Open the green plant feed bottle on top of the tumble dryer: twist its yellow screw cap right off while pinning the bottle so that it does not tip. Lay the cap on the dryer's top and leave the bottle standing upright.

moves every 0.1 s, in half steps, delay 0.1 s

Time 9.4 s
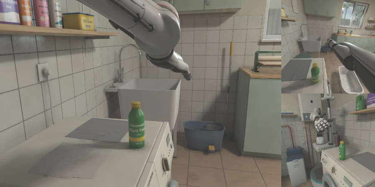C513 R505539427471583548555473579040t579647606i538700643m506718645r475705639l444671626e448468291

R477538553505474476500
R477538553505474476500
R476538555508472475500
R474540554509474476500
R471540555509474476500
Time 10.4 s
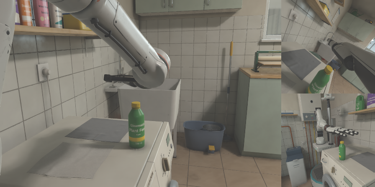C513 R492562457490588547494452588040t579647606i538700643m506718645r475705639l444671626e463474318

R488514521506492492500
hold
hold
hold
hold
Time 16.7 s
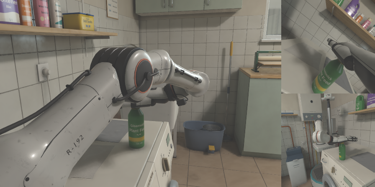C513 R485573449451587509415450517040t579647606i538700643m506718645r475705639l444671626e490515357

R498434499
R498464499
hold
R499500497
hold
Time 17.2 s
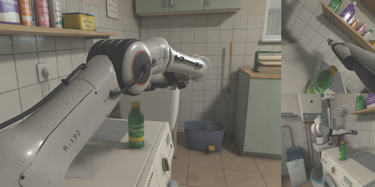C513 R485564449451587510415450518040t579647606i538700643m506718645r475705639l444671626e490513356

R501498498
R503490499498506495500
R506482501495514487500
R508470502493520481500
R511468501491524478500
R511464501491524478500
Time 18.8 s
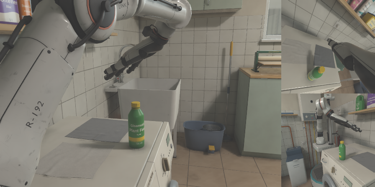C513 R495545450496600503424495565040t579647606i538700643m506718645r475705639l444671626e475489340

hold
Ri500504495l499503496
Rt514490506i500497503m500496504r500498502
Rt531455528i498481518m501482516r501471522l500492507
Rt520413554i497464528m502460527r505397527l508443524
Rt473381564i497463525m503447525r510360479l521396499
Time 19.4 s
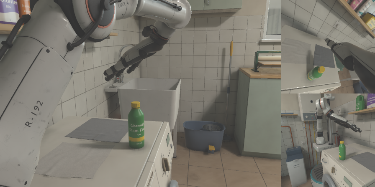C513 R495545450496600504424495564052t602623622i536687655m507707656r476689653l444665632e475488340

Rt424384545m502455517r509390436l524398452
R499498497t429421519i499483508m501474507r506452434l509443437
Rt451459499m500486502l507486458
Rt481483496m500493500r500499491l506500490
Rt489493498r500501494l502501496
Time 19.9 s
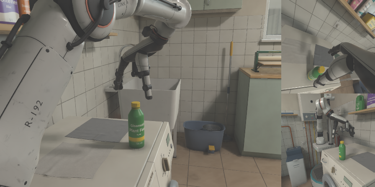C513 R495545450497600504424495564136t529489677i534650676m509651678r486556599l468554587e475488340

Rr500501495
Rl501501498
R499498497500508500500t499510501i500490501m500494500
R499498497500524500500t500515501i500485501m500488500
R499498497500540500500t500516501i500485501m500487500
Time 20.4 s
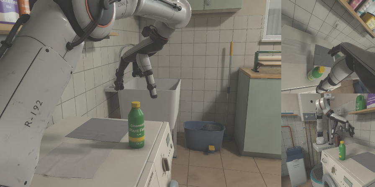C513 R495545450497600503427495568133t521490676i533643678m509646678r486557594l470555585e474486338

R497498496500554500500t500513500i500488500m500487500
R497498496502564501500t500513500i500488500m500487500
R497496496503568499500t500515500i500488500m500488500
R499496497501564498500t500514500i500488500m500488500
R497498496502560496500t500511500i500488500m500488500
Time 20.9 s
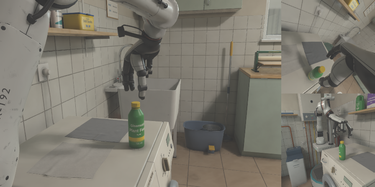C513 R495545450498600504473496596089t522513677i533621678m509625678r486557594l470555585e464476323

R499498497502556496500t500510500i500488500m500488500
R497498496502552496500t500509500i500488500m500488500
R499498497501550498500t500509500i500488500m500488500
R496498498501550498500t500508500i500489500m500488500
R498498499501550498500t500509500i500495500m500489500
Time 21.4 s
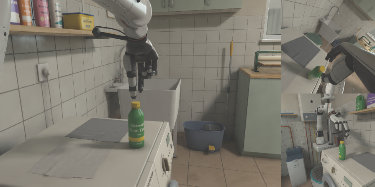C513 R495545450500600504524496597055t521528677i533602678m509606678r486557594l470555585e457473316

R498498499500550496500t500502500i500496500m500495500
R498500499500546496500t500503500m500497500
R498504499501542498500t500500499l500500499
R501514498499540497500t500509498i500495499m500495499r500500497l500501497
R501520498499540497500t500502500i501500500m500499500r500500499l500501500
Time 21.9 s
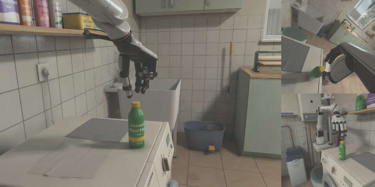C513 R495546450502600505562495578042t522534676i533597678m509598678r486557594l470555585e454473318

R498526499498538499500t500506499i500497499m500498499r500500499l500500499
R498528499498538499500t500497502i500503501m500502501r500500501l500500501
R498528499499538497500t500498501r500500501
R499528497499540497500l501500501
R501522498498534499500
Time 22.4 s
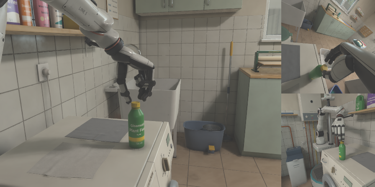C513 R494553450504600503586495551039t521536677i534597678m509597678r486557593l469556584e452476326

R500514500498526499500
R500508500498516499500
hold
hold
R500500496t500502500i500497500m500498500
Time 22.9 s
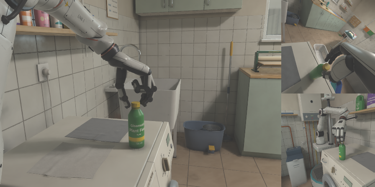C513 R495556451505600502593495535040t521536677i534597678m509597678r486557594l470555585e452478331

Rt500506500i500493500m500495500
Rm500495500
Rt500505500i500493500m500495500
Rt500505500i500493500m500495500
Ri500493500m500495500
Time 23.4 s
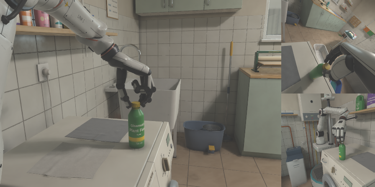C513 R494556450505600502593495536027t521542677i534589679m509591678r486557594l470555585e452478330

Rt500499500i500498499m500494500
Rm500498500
Rt501516496i499491497m500495497r500500498l500500499
R502502496t503529491i498486496m499491495r500500496l500500496
R502506496t503529491i498486496m499490495r500500496l501501496
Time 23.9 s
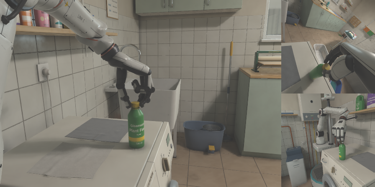C513 R494556450505600502593495536023t521542677i534586678m509587678r486557593l470555584e452478330

R500510496i497485496r500500496l501501496
R500516496t503529491i497483495m500488495r500500496l501501496
R500522496t504532489i496482494m500487494r500500496
Rt504535487i496480493m500485494r500501496l500501497
Ri496481493r500501496l500501497
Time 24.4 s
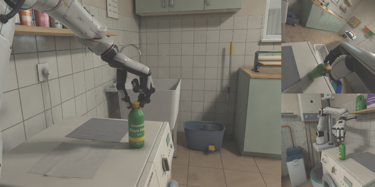C513 R494557450505600503593494536021t521544676i535586679m509586677r486557586l470557578e452477330

Rm499485494r500501496l500501497
Rr500501496l500501497
R500520496499498502500
R500520496499490502500r499502498l500501498
R501520494497478501500
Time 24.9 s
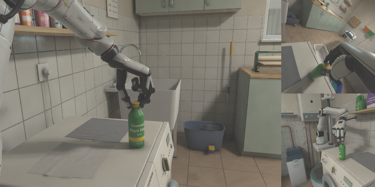C513 R494557450505600503593494537020t521544676i535585679m508586677r486558581l469559573e452477329

R501520494497462501500
R501520494497450501500r500502499
R501522494497440501500
R501522494499436502500
R501522494499442502500
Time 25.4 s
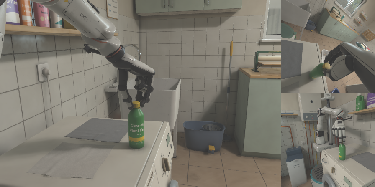C513 R494557450504600503569495573020t521544676i535586679m508586677r486561579l469559572e454473320

R501522494499450502500
R501522494501454503500
R501522494501456503500
R501522494499458502500
R500522496499458502500
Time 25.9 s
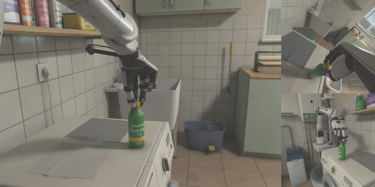C513 R495557450502600505530494595020t521544676i535586679m508586677r486561579l469559572e457473318

R500522496499456502500
R500522496498454504500
R500522496498452504500
R500522496499446502500
R498522495499440502500
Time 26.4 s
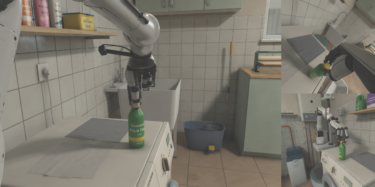C513 R495557450500600506487494599020t521544676i535585678m508586677r486561579l469559572e463476323

R500522496498436504500
R500522496496434503500
R500522496497432501500
R502522496497430501500
R502524496496436503500
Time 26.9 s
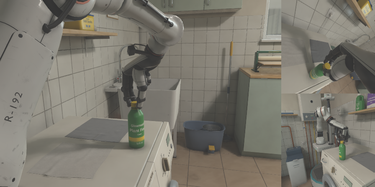C513 R494557450498600506433495574020t521544676i535585678m508587677r486561579l469559572e473486337

R501524498495448502500
R499518497495464502500
R499508497
R501504498497496501500
hold
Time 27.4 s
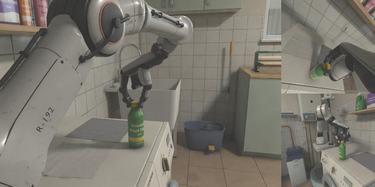C513 R494556450496600503412495547020t520544676i535585678m508587677r486561579l469559572e479495346

hold
hold
R500504496t502518495i498490497m500492497
Rt501500500i500499500m500499500
R501504498t500499500i500501500m500501500
Rt500499500i500502500m500502500
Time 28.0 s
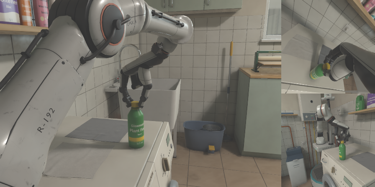C513 R494556450496600503412495547023t520542677i535586679m508587678r486561579l469559572e479495347

Rt500499500i500503500m500502500
R499502497500502500500t500498500i500503500m500503500
R499500497500516500500t501492500i500511500m500509500r500498505l501498504
R499498497500534500500i499509499m500510500l500498504
R500496496500554500500t501496500m500506500r500497510l501498508
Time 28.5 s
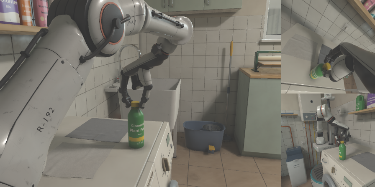C513 R494557450496600502416495554035t520537677i535594679m508594678r486560582l469558574e477491343

R500496496501568498500m500501500l501498506
R498494495503574499500i499500500r500500505l501500505
R497494496503574499500r500500503l500500502
R499496497504570497500t500501500r500500503l500500503
R499496497504562497500
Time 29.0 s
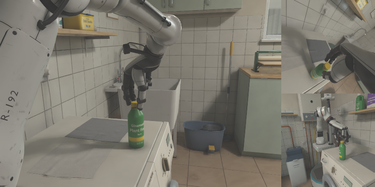C513 R494557450497600503465496594041t521535677i534598678m508598678r486558591l469556582e465477326

R496496498504556497500r500499502
R498496499502550496500
R499496497499548497500l501500501
R499496497501546498500
R499496497502546496500
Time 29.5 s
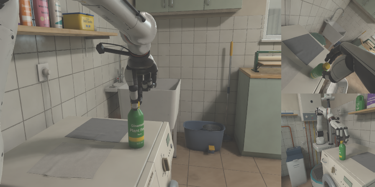C513 R495556450499600504515496599040t521536677i533597678m508597678r486557594l470556584e458473318

R496496498500546496500
R498496499499544497500
R498498499499548497500
R500496500499550497500
R500496500499552497500
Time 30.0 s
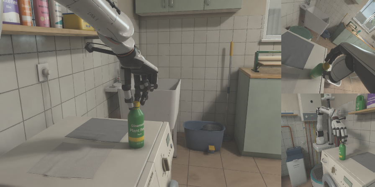C513 R494556450501600504556496583040t521536677i533597678m508597678r486557594l470556585e454473318

R500496500499562497500
R498496499499568497500
R498496499499560497500
R500498500499546497500
R500498500498526499500
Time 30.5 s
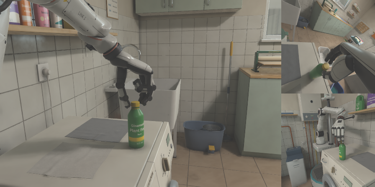C513 R494555450504600503591495542040t521536677i533597678m508597678r486557594l470556585e452477328

R500498500498508499500
hold
hold
R501500498t500503500i500497500m500497500
Rt500505500i500496500m500496500
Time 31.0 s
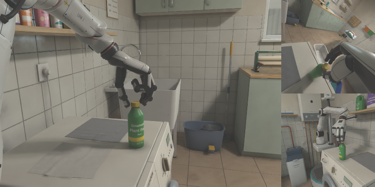C513 R494555450504600502593495535039t521536677i533597678m508597678r486557594l470556585e452477330

Rt500505500i500496500m500496500
Rt500505500i500496500m501496500
Rt500504500i500496500m501496500
Rt500504500i500495500m500496500
Rt500504500i500495500m500495500
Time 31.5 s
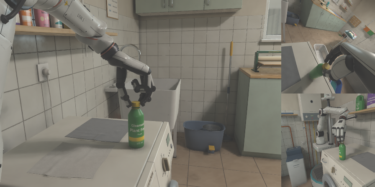C513 R494556450504600502593495536026t521543677i534591678m509590678r486557594l470556585e452478330

Rt500499500i500501500m500495500
Ri500501500m500499500
R501502498t501514496i499493498m499496498r500500498l500500498
R500506496t502526492i498487497m499492496r500500496l500500496
R500512496t502519495i499491498m500494497r500500496l501500496
R500516496t502519494i499490497m500493497r500500496l501501496
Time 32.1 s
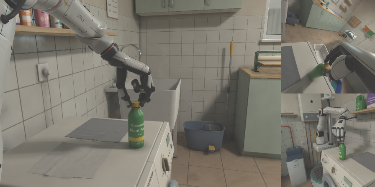C513 R494556450505600502593495536022t521545676i534589678m508587677r486557591l470556582e452477330

R500520496t503522493i498488496m500491496r500500496l501501496
R502520496t503526492i498487496m499490496r500500496
Rt503529491i497486496m499489496r500501496l500501497
Rt504532489i497484495m500487495r499501496l500501497
Rt504533488i497483494r499501496l500501497
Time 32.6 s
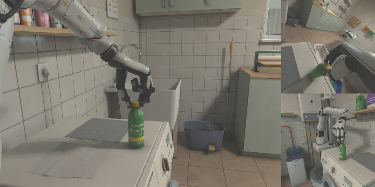C513 R494556450505600503593494536020t521546676i534589678m508587676r487557585l470557577e452477330

R500518496497498501500r499501496l500501497
R498518495497490501500l500501497
R498518495498478499500
R500518496498462499500r500502499l500501499
R501518494499450502500
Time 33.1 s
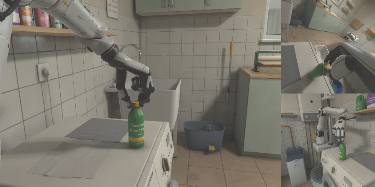C513 R494557450505600503588494547020t521546676i534589678m509587677r486558580l469559573e452476326

R501520494499440502500
R499520493499436502500i497482494r499502499
R499520493499442502500
R501520494499450502500
R501520494499456502500
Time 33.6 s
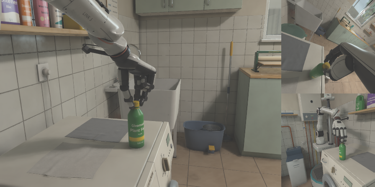C513 R494556450504600504552494585020t521546676i534589678m509587677r485561579l469560572e455473318

R501520494498456504500
R501520494498456504500
R501520494499456502500
R499520493499456502500
R501520494498454504500
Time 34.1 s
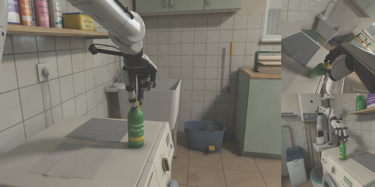C513 R494556450502600505514494599020t521546676i535589678m509587677r485561579l469560572e458473318

R501520494498452504500
R502520496498446504500
R502520496499440502500
R502520496499436502500
R503520495496434503500
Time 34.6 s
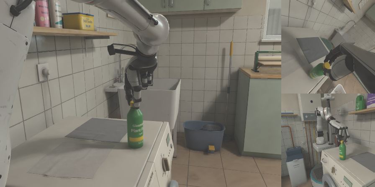C513 R494556450500600506465494593020t521546676i535589678m509587677r485561579l469560572e466478327

R504520497496430503500
R504520497496430503500
R502520496496438503500
R504520497497448501500
R504512497496464500500
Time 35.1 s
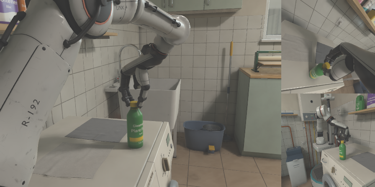C513 R494556450496600505418494556020t521546676i535589678m509587677r485561579l469560572e477492343

R503500499
R501492498
R499486497t504533488i497483495m499486494
R499480497
R499480497
